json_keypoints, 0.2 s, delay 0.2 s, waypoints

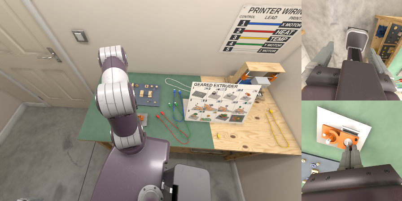R 156 -415 924, 0 0 -100, 81 59 0, 5. L 387 145 1072, 0 0 -100, 0 -100 0, 94. Base. Head -79 58. Camera -46 -69 1706, 10 -52 -85, -98 -18 0
{"right": {"points": [156.4, -414.6, 1043.8, 146.1, -422.5, 923.9, 166.7, -407.7, 923.8]}, "left": {"points": [387.6, 145.0, 1192.1, 387.4, 88.0, 1072.1, 387.5, 202.0, 1072.1]}, "base": [0.0, 0.0, 0.000], "head": [-1.386, 1.015]}

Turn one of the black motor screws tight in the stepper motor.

{"right": {"points": [156.1, -414.6, 1044.0, 146.8, -411.8, 924.0, 166.4, -417.5, 924.1]}, "left": {"points": [387.8, 145.1, 1191.9, 387.8, 88.0, 1072.0, 387.8, 202.0, 1071.9]}, "base": [0.1, -0.4, 0.000]}
